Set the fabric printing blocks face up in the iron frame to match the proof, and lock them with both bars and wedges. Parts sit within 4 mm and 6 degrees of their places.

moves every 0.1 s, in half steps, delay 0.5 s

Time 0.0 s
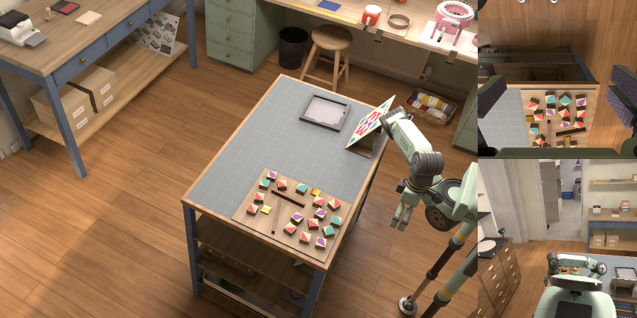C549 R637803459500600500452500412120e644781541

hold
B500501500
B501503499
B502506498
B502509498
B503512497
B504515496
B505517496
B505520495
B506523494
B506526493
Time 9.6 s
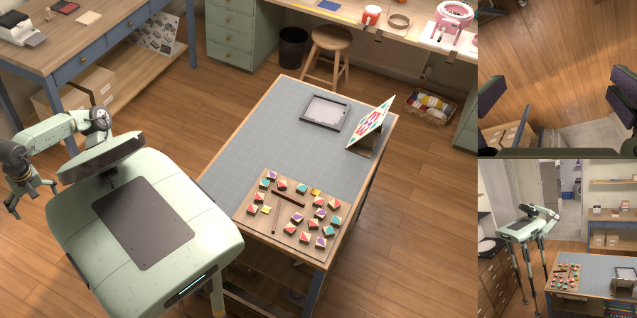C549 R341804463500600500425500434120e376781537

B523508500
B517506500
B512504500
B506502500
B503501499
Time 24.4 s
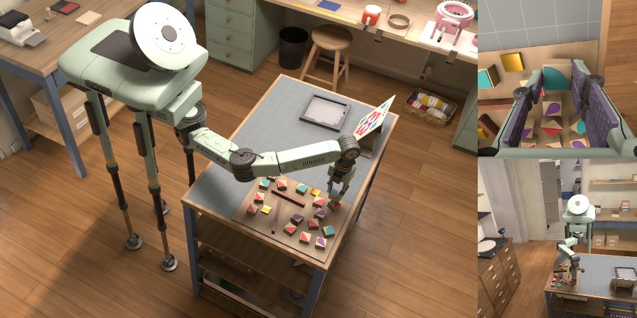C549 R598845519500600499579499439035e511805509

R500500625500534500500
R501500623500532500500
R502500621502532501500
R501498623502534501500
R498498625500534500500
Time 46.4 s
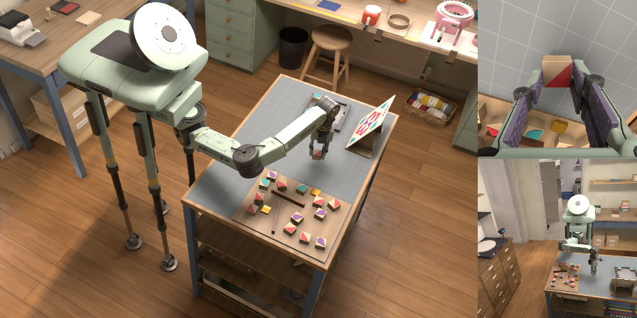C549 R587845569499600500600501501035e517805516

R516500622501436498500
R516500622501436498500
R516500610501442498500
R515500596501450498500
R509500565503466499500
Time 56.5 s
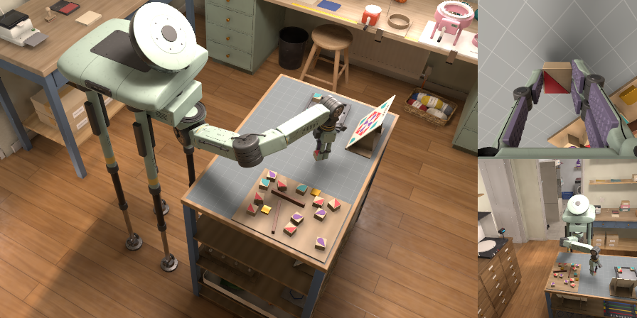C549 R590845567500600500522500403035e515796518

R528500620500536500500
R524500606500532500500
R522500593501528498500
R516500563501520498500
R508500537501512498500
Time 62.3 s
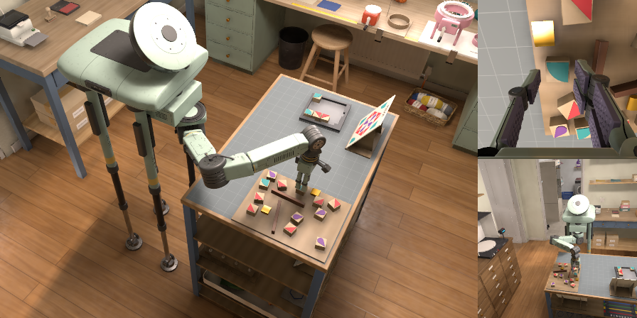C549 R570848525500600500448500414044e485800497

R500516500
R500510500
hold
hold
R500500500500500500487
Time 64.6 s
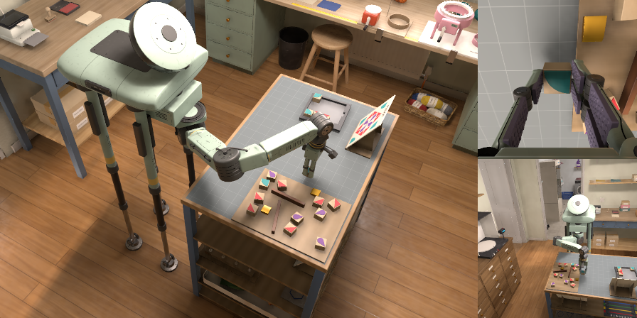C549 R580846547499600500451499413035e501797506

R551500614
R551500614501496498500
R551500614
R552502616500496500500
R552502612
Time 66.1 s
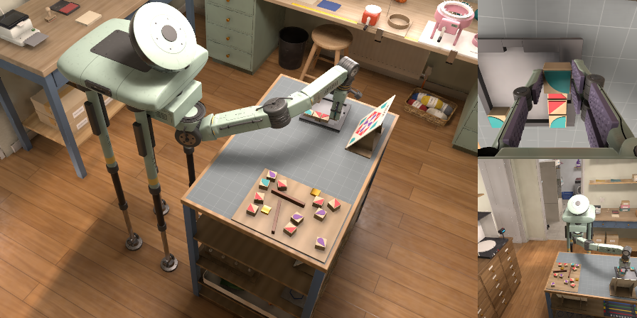C549 R614845624499600500458500409035e542801572

R498526499
R498524499
R497518503
R492510504
R490502505
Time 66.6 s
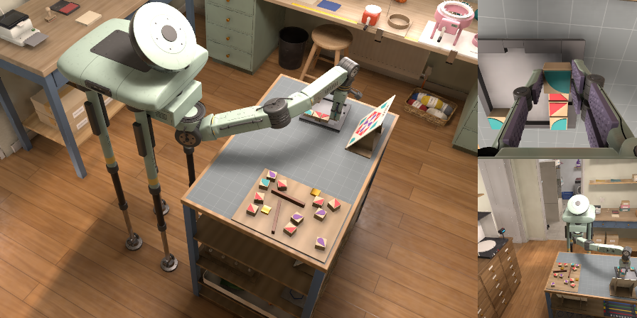C549 R614848624500600500459500409035e542803572

R490500505
R492500504
hold
R498502499
R498506499
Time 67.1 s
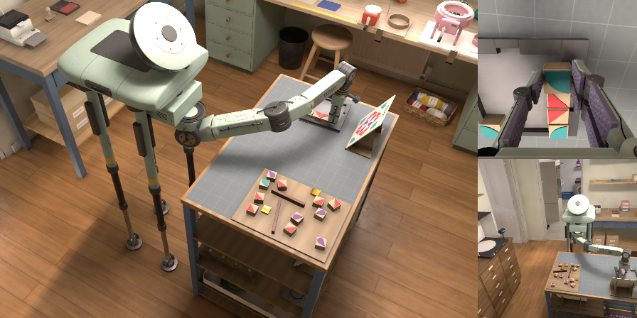C549 R613852624500600500459500409035e542804570

R500512500
R500514500
R499512497
R499510497500500500510
R498506499500500500504
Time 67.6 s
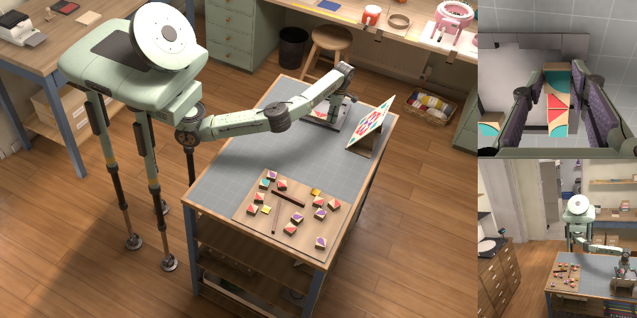C549 R612852625500600500459500409035e542804568

R500502500
hold
hold
hold
hold
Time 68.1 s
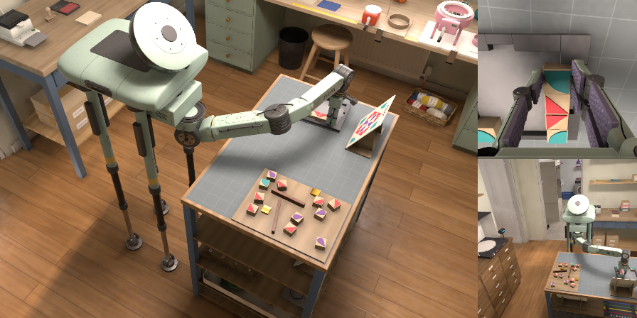C549 R611855624500600500459500409038e542805567

hold
R500492500
R500484500
R500470500
R499460497
R498464489500496500500
R497478471500494500504
R496492446500488500500
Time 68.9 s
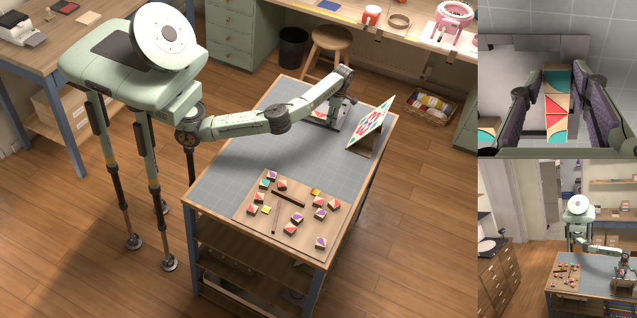C549 R612854624500600500459500409040e542804567

R493498419500480500500
R491500399500474500500
R489500386500472500500
R488500379500470500500
R489500382499470502500
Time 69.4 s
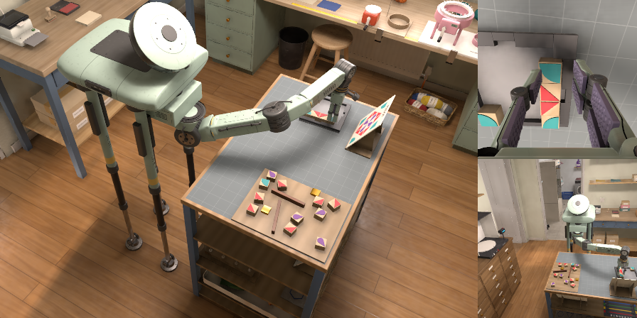C549 R611846618500600500464500407044e540801563

R490500384499470502500
R489500380499470502500
R488500379500470500500
R488500383500470500500
R488500379499470502500
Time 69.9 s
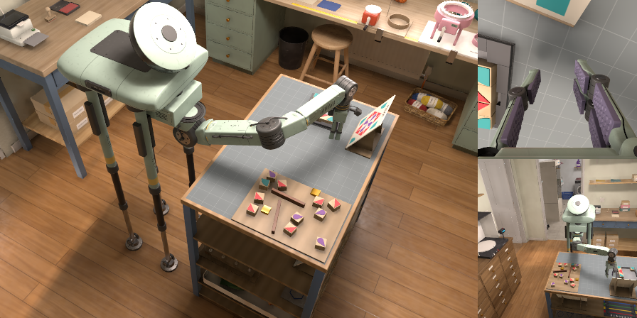C549 R608846588500600500489500401044e533800540

R489500382499470502500
R488500383498470499500
R488500379498470499500
R489500382500470500500
R490502384500470500500
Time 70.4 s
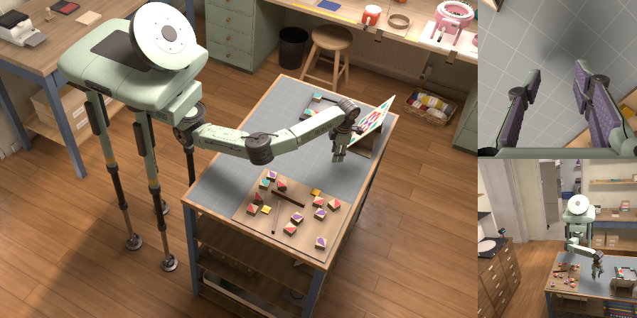C549 R605846555500600500518500402044e522802522

R489500394500472500500
R490500409498476499500
R495504435498484499500
R497508461497490501500
R498506482
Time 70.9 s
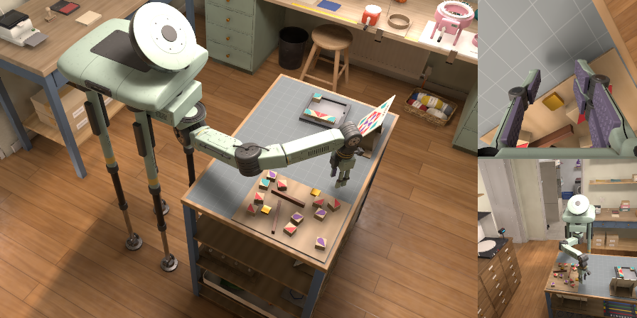C549 R601846523500600501545500410044e514804512

hold
hold
hold
R500510500
R499520502
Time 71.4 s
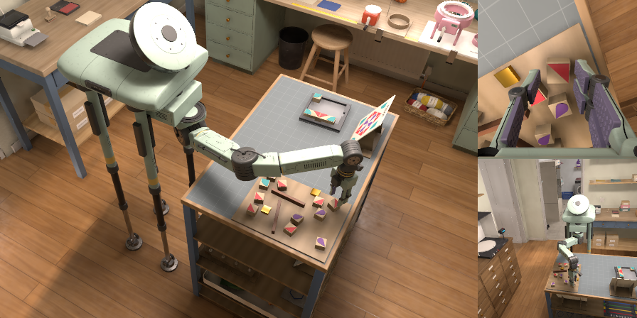C549 R600847508500600500557500418044e512806510

R500526500
R500528500
R500524500
R500516500501498498500
R500508500
R499504502
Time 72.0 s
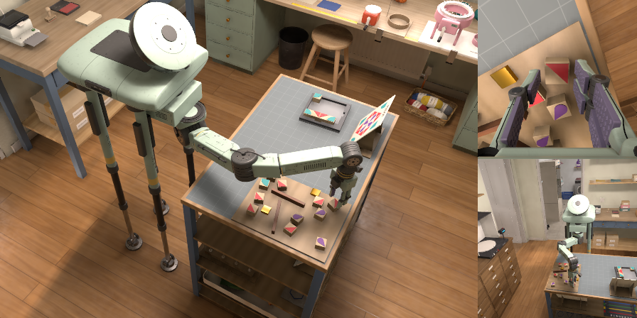C549 R600849508500600500556500417044e511806510

hold
R500500500502500501487
hold
hold
hold
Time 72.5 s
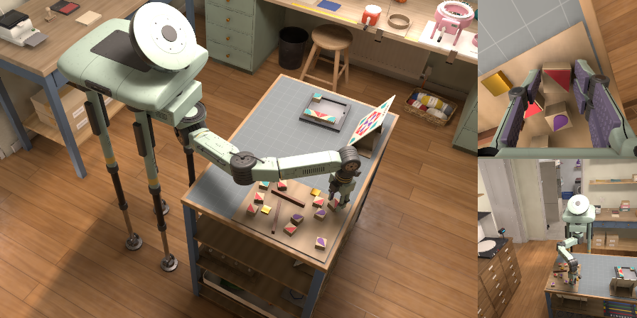C549 R600855508500600500557500418044e510809508

hold
hold
hold
hold
R500492513
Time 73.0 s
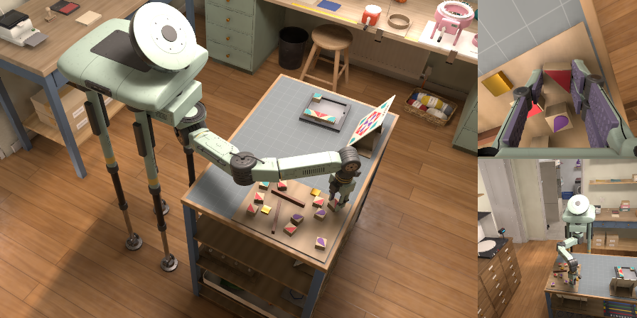C549 R600855508500600501557500418036e510809508

R498482531498498499500
R496466560498494499500
R493456585500490500500
R494462606501488503500
R493476623501486503500e518488521
R491490628502484501500e522496521
R492496624502486501500e524498523
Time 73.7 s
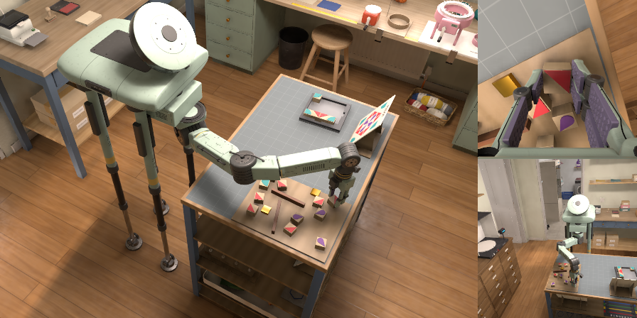C549 R599851515501600500559499419035e510807509

R492500624502486501500
R491500626500486500500
R491500628500486500500
R491500626502486501500
R493500627502486501500
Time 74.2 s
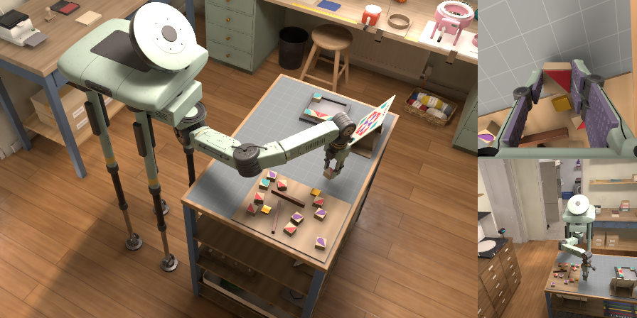C549 R597845547500600500569500427035e515803514

R493500627500486500500
R491500628501484498500
R491500626503484499500
R491500626502486501500
R491500626500486500500
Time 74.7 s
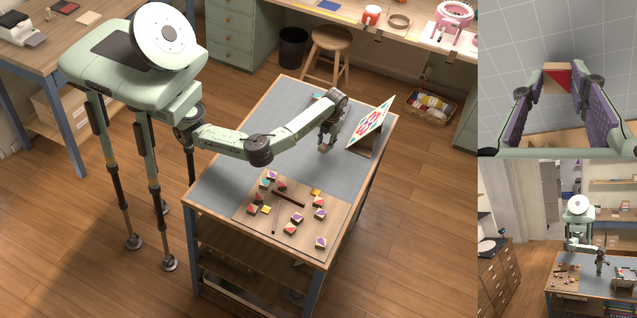C549 R595845577500600500577500436035e523802523

R491500626501486498500
R492498624501486498500
R492500614500488500500
R493500597500490500500
R495500568503492499500
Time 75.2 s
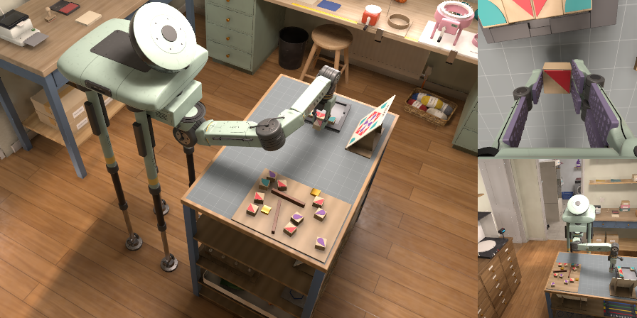C549 R593845615499600500586500448035e536801547

R497500539503494499500
R500500517
hold
hold
hold
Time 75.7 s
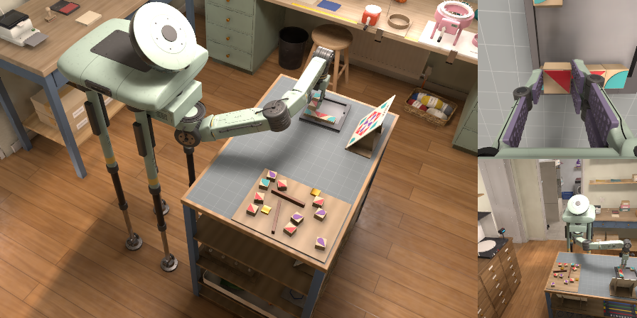C549 R591845643500600500591500458035e541801570

R501510498
R501520498
R501528498
R500530500
R498530499
R498524499
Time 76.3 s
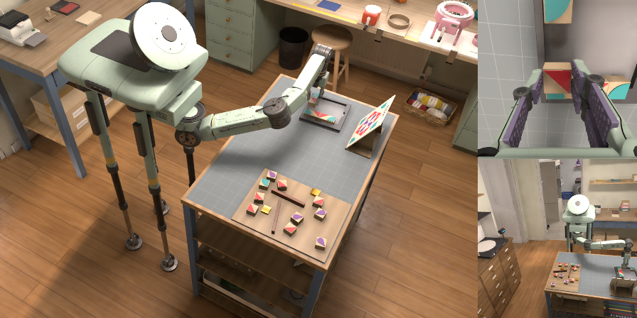C549 R591846646500600500591500459035e542802571

R500516500
R500510500
R500506500
hold
hold
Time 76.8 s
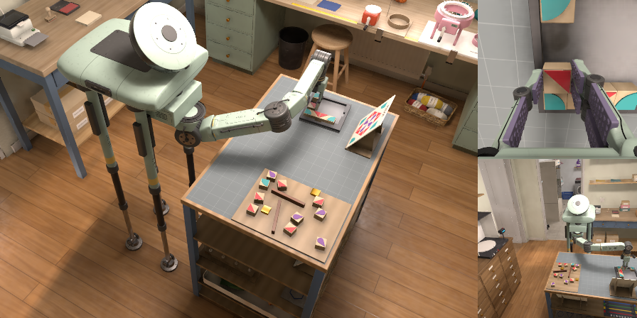C549 R591853645500600500591500459035e542805570

R500500500500500500510
R500500500500500500504
hold
hold
hold
hold
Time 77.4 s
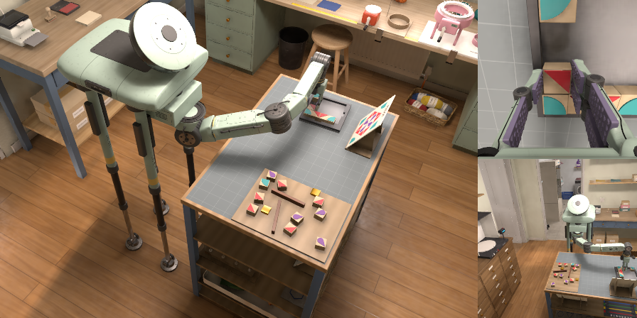C549 R591855645500600500591500459035e543806569

hold
R500494500
R500484500
R500468500
R499458497
R498466487500504500500
R498478470500508500504
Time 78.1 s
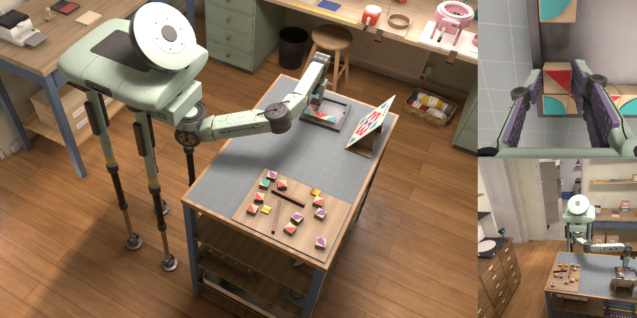C549 R591855645500600500591500459040e543806569

R498492440500514500500
R497496412500520500500
R496498391500524500500
R495500377499526502500
R494502373499528502500
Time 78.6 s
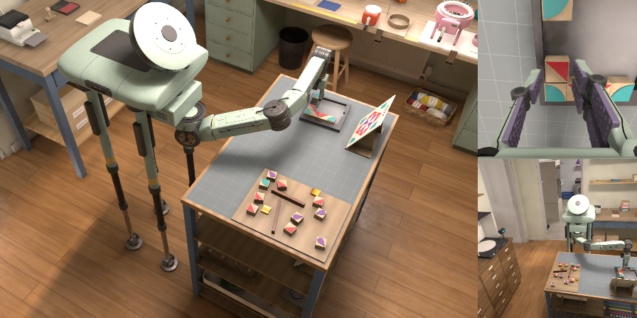C549 R590847643500600500590500457040e541802568

R494500373499530502500
R494500373499530502500
R495500371499528502500
R494500373500528500500
R494500373500528500500e446506430
